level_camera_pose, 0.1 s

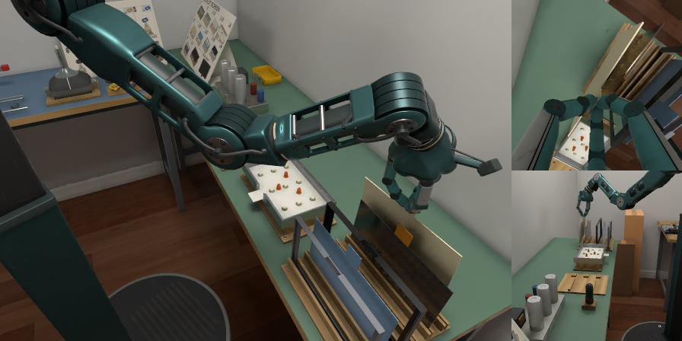R 272 436 431, 12 99 5, -89 13 -44, 0, tips 0 -10 152, 5 3 151, -6 3 151. Base. Camera 643, -1 64 77, 100 1 0
R568609358512599505411513456000t500500500i500500500m500500500 B500500500

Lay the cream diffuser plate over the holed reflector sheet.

R561605364525596511415527455017t500520488i477486481m523487482
